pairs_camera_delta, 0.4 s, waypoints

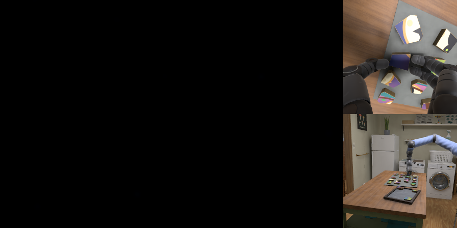R 186 181 523, -2 91 41, -81 -26 52, 50, tips 0 -37 161, 15 36 162, -15 35 162. Base. Camera 403, 0 -92 -39

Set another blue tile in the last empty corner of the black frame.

position x=+0 y=+6 z=+3 rotation rx=+0.1 ry=+0.0 rz=+0.0 grip=+1 thumb thumb_x=+0 thumb_y=+0 thumb_z=+0 index index_x=+0 index_y=+0 index_z=-1 middle middle_x=+0 middle_y=+0 middle_z=+0 | base forward=+0 left=+0 turn_left=+0.0
